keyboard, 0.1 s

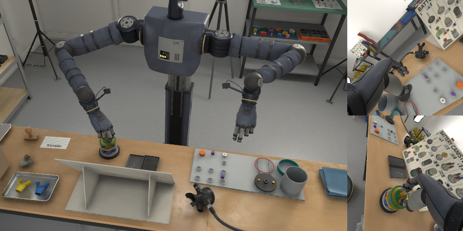R -273 1009 992, 0 100 1, 71 1 -70, 17, tips 15 30 124, 24 62 125, 6 62 125, -10 41 62, -21 39 57. L 289 878 890, 0 100 0, 27 0 96, 31, tips 15 -24 125, 24 -70 126, 6 -70 125, -10 -40 66, -21 -39 59. Base. Camera 1112, 2 66 75, 100 -3 0

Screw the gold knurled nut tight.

R> e8 x15 ring 0 0 -2 little 0 0 -1 L> x1
